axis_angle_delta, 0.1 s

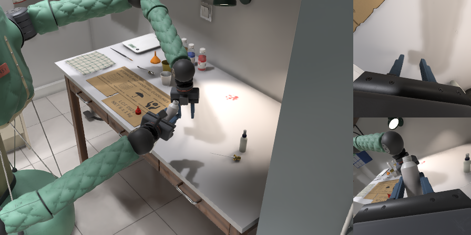R 829 -73 187, 26 96 -11, 93 -28 -22, 37. L 853 102 67, 7 1 -100, 99 8 7, 42. Camera 1090 -1217 1014, -17 80 -58, 98 21 1

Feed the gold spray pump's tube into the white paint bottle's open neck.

right position: 0.0 0.0 0.0; gripper: 3.3
left position: 4.5 -2.4 -0.1; rotation: 0.11 -0.06 -0.99 16.3
